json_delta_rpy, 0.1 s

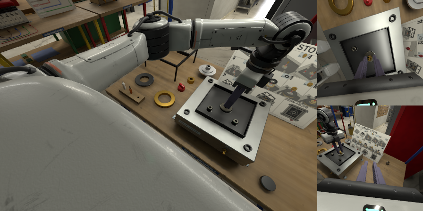R 456 -336 1113, 73 39 -56, 47 -88 0, 19. L 530 9 924, 0 0 -100, 99 -11 0, 23. Base. Camera 127 46 1301, 46 37 -81, 63 -78 0

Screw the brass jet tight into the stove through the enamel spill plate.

{"left": {"grip": 0.05}}
